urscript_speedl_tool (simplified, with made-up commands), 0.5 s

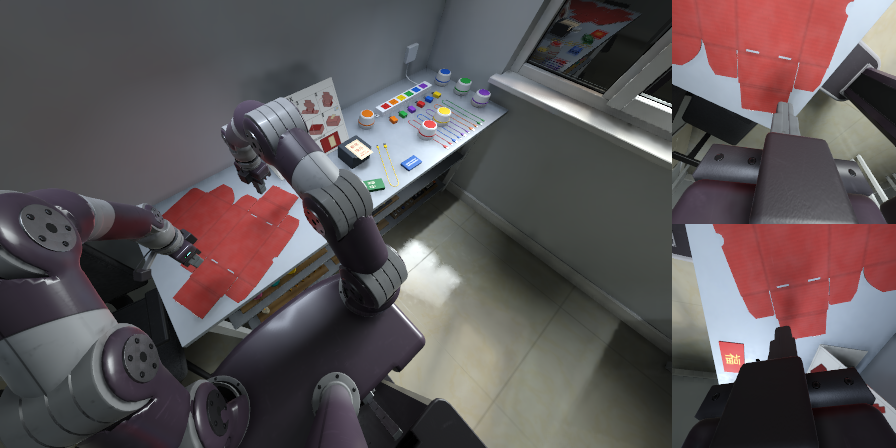R -258 630 507, 0 100 0, -87 0 49, 0. L -403 634 243, 0 100 0, 87 0 -49, 0. Base. Camera 832, 0 86 50, 100 0 0

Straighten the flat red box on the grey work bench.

right: speedl(in_tool([0.000, -0.002, 0.091, 0.00, 0.00, 0.00]), a=5)
right: rq_move(255)
left: speedl(in_tool([0.000, 0.001, 0.092, 0.00, 0.00, 0.00]), a=5)
left: rq_move(255)
set_base([0.000, 0.000, 0.000])
